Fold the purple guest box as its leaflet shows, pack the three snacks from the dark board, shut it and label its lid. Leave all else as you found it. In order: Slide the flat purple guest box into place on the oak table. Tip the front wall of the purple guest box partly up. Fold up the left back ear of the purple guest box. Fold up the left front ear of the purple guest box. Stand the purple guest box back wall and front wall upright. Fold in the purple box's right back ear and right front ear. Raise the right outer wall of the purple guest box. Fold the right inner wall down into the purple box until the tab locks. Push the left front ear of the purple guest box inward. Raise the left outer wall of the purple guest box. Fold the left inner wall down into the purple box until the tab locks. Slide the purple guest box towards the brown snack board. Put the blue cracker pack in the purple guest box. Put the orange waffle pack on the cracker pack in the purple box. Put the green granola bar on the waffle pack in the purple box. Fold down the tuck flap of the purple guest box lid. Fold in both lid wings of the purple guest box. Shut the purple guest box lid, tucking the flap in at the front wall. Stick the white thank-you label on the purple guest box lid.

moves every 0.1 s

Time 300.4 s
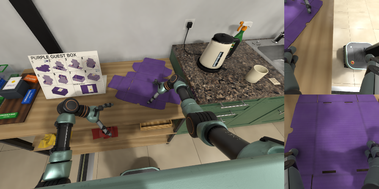C554 R516679386440577522529496596126t500411637i512588638m488588638e556611297 L454662325564576511512504401126t500589636i512412638m488412638e425629240 E493554

R500498498
hold
hold
hold
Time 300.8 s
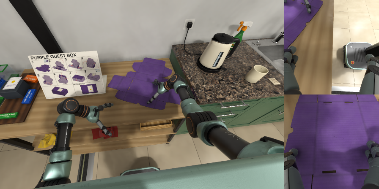C554 R515679385440577522529496596126t500411636i512588638m488588638e556612296 L454662325564576511512504401126t500589636i512412638m488412638e425629240 E493554

hold
hold
R500502499
R500505499
R501507499
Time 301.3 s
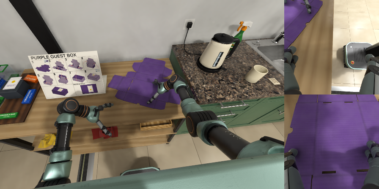C554 R515679386439577522529496596126t500410636i512588638m488588638e556611297 L454662325564576511512504401126t500589636i512412638m488412638e425629240 E493554

R501509497
R504509489501496500500
R508509480500492499500t500503502
R511509472501490499500
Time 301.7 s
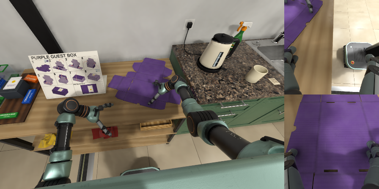C554 R516680383438576518525497597126t500410636i512588638m488591636e558612297 L454662325564576511512504401126t500589636i512412638m488412638e425629241 E493554

R513508468501489499500t500501501
R513508465502488499500t500504502i500497501m500494503
R512508464502487499500t500506504i500495503m500492505
R510508462502487499500
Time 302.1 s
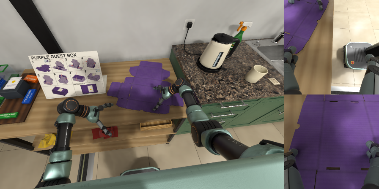C554 R520680373435576510511497599126t500411636i512586638m488591636e562617289 L454662325564576511512504401126t500589636i512412638m488412638e425629241 E493554

R507509461502487499500t500507504i500496502m500492504
R499510460502488499500i500498501m500493504
R491510460502489499500t500503502i500501500m500495503 L502500500
R484511461502491499500t500500501i500503499m500497502 L510505499500500499500
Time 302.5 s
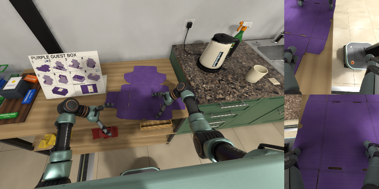C554 R520679356435576497493498600126t500415639i512582641m488589637e563623280 L454662326564576511512504401126t500589636i512412638m488412638e425629241 E493554

R478511462503493499500t500499500 L517511498501500497500
R476510463502494500500i500501500 L520513498501500497500
R476509464501495500500 L521513498501500497500
R477508467500496500500t500497498m500495503 L521513499501500497500
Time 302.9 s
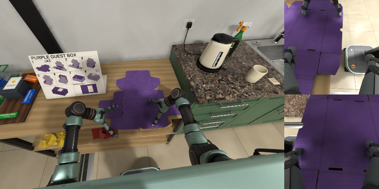C554 R512680344436577494485495599126t500417640i512585640m488591636e557627268 L461666325566574511512505401126t500589636i512412638m488412638e433630240 E493554

R479507468500496500500t500496498 L521514499500500497500
R483506469499497500500 L517514499500500498500
R488505471498498500500 L512513498501500498500
R493505473i500500499m500495503 L506512498
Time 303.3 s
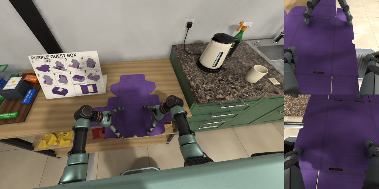C554 R504681331436577493481494598126t500418640i512585640m488592636e551630257 L470673325570571512512505401126t500589636i512412638m488412638e439630239 E493554

R497505477 L501512499
R499505484 L500508499
Rt500495497
Rt500495498m500494504
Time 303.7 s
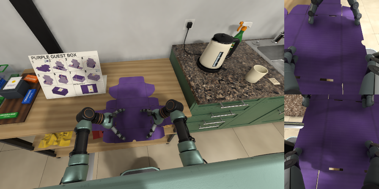C554 R503681326436576493481493598126t500418640i512585639m488592635e550630252 L470677325570570512512505401126t500589636i512412638m488412638e439630239 E493554

Rt500496498i500499501
Rt500498500i500498502m500492505
Rt500498499
Rt500497499i500499501
Rt500496498m500493504 L501499500
Ri500501499
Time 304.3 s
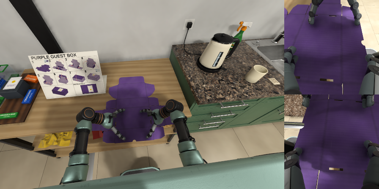C554 R503681326436576493481494598126t500418641i512583641m488592635e550630252 L470677325570571512512505401126t500589636i512412638m488412638e439630239 E493554

Rt500495497m500494504
hold
Ri500501499
R500500496498501500500
R500492495498506500500t500498500i500498501m500492505
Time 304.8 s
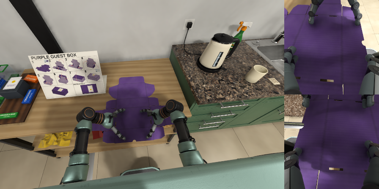C554 R503680326436576493482494598126t500417640i512584640m488591636e551630251 L471677325570571512512505401126t500589636i512412638m488412638e439630239 E493554

R499487500498508500500t500499500
R497488508499506500500t500499500i500499501m500496502
R497494511499504500500t500494496i500505497m500502498
R498503509t500493496
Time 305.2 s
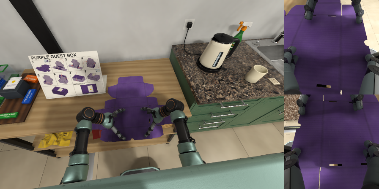C554 R502676328435576498491496600126t500414639i512584640m488585640e549630251 L471677325570571512512505401126t500589636i512412638m488412638e439630239 E493554

R499507505t500494496
Rt500496497
R500500499
hold
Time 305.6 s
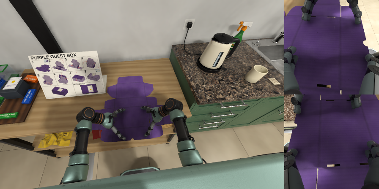C554 R501678329435576498492496600126t500410636i512588638m488588638e549630252 L471677324570571512512505401126t500589636i512412638m488412638e439630238 E493554

Rt500499499
hold
Rt500498498i500502498m500502498 L500498500t500502499i500498499m500498499
R500500499 L499492499
R500502499i500502499m500502499 L498484499
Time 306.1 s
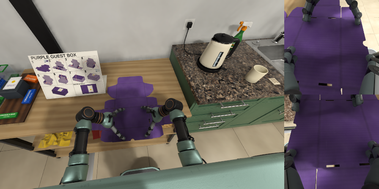C554 R501679329435576498492496600126t500408634i512589636m488589636e549630252 L470675324570571512512505401126t500591636i512411637m488411637e439630238 E493554

R500502499 L495476498i500499499m500499499
R501502499t500499500 L493473498
L495482499
Rt500498499i500498501m500499501
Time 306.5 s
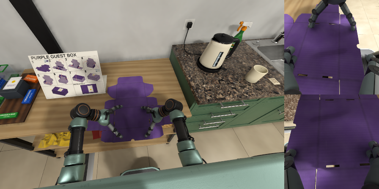C554 R502680329435576498492496600126t500408634i512590636m488590636e550630252 L468666324570571512512505401126t500591636i512410636m488410636e437630238 E493554

Rt500502501i500495502m500496502
Rt500505503i500493504m500494503
R500500499501500500500t500504502i500496502m500496502 L499498501499499500500t500492505i500504503m500504503
R500500499505500500500m500496502 L491492509496494497500t500485509i500512508m500512508
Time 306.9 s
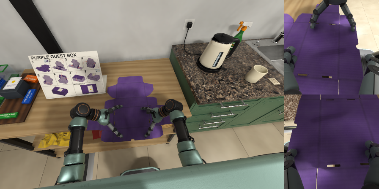C554 R501680329435576499492494599126t500410635i512585639m488588637e549630252 L468666325570570512514503401126t500588638i512412638m488412638e437630239 E493554

R500500498509500501500 L482486518493488494500t500485509i500512508m500512508
R500500498511500501500t500501501m500499501 L476483523491483491500t500488506i500512508m500512508
R500500497512500501500t500499500i500506497m500504498 L474482525489480489500t500491502i500512504m500512504
R500500497512500501500 L473484527488479489500t500493501i500513503m500513503
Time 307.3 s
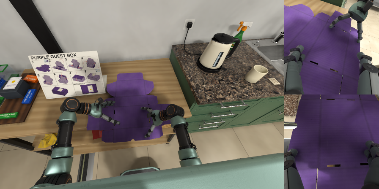C554 R502680329434575512492478597126t500410635i512587638m488587638e550630244 L457659336575563521538485409126t500572646i512427646m488427646e425628244 E493554

R500499498509500501500t500498500 L478489521491484491500i500511501m500511501
Rt500498499 L489494510495492496500i500512500m500512500
R500500499 L498498501499498499500t500498500i500511500m500511500
Lt500491500i500511500m500511500
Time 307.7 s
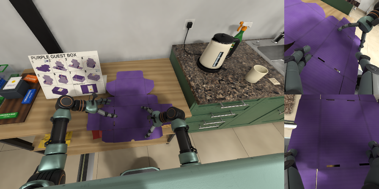C554 R502680329434573516492472596126t500409635i512590636m488589637e550630241 L453656340576560525547476415109t500568646i512442647m488442647e419626247 E493554

R501500499501500500500 Lt500490500i500511500m500511500
L501499499t500490500i500511500m500511500
Lt500492500i500511500m500511500
L500499499t500492500i500511500m500511500
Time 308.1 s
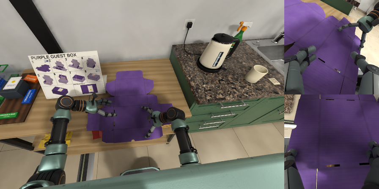C554 R502680329434573516492472596126t500409635i512590636m488589637e550630241 L453656340576559526547477415083t500556646i512455647m488455647e419626247 E493554

Lt500491500i500505500m500505500
Lt500491500i500505500m500505500
L496498503498497498500t500490500
R500500499501500500500 L484495515492487493500t500490500
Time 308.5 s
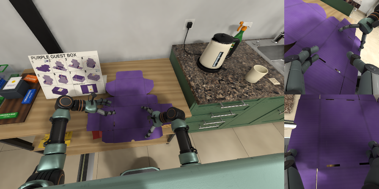C554 R502680329434573516492472596126t500409635i512590636m488589637e550630241 L451656342577558527550473417067t500545646i512461647m488461647e419626247 E493554

R500500499502500500500 L473494525487479489500t500498499i500505499m500505499
L470496528486477488500t500500499i500501500m500501500
L474499526487479488500t500496500i500503500m500503500
L478502524487479489500t500486498i500508499m500508499
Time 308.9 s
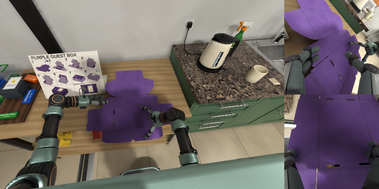C554 R502680329434573517492470595126t500409635i512590636m488589637e550630240 L440655353576552539564451441062t500542645i512463647m488463647e412623252 E493554

L482505522487480489500t500497500i500499500m500499500
L486507522487480489500
L489510523487480489500
L493512524487480489500
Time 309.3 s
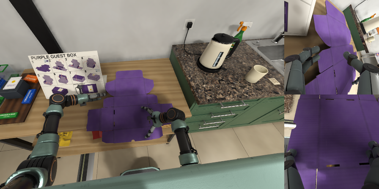C554 R502680329434573517492470595126t500409635i512590636m488589637e550630240 L433659365570548552566428478058t500538645i512463647m488463647e411621257 E493554

L498514524487480489500
L504515524487481490500
L509516524487482490500
L512515523488484491500
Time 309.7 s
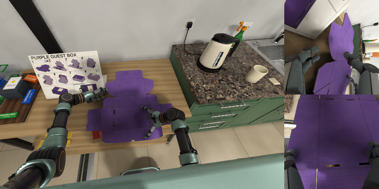C554 R502680329434573517492470595126t500409635i512590636m488589637e550630240 L434666376562549561555417511059t500539645i512462647m488462647e417620264 E493554

L517512520490487493500
L523506515494492497500
L528501510498497499500
L530498509
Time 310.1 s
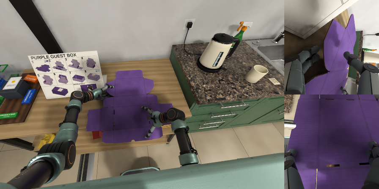C554 R502680329434573517492470595126t500408635i512590636m488589637e550630240 L443669382559550563549415522059t500539645i512462647m488462647e424619269 E493554

L527497507
Rt500500501 L515497504
Rt500501501
Rt500502502 L501499498500500500500
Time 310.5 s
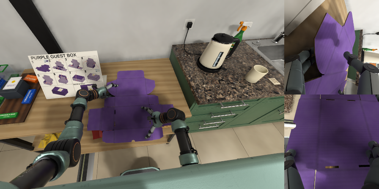C554 R502680328434573517492471595126t500407634i512590636m488589637e550630240 L450668384559550563549416522059t500539645i512462647m488462647e428618271 E493554

Rt500502502
R499498499497500500500t500503502 L501499498500500501500
R501495495487500499500 L502497498502502502500
R503493493480500499500 L502496497502503502500
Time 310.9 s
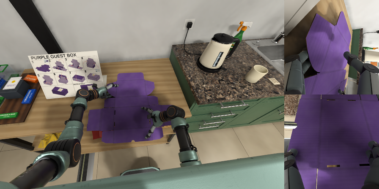C554 R502679327435576507491483598126t500411636i512590636m488589637e550630242 L450668384559551563551416519059t500539645i512462647m488462647e429618271 E493554

R503497493481500499500
R502503494487500499500t500499499 L499498499501500501500
R501509496493500499500
R501512497t500497498 L500496497502503502500
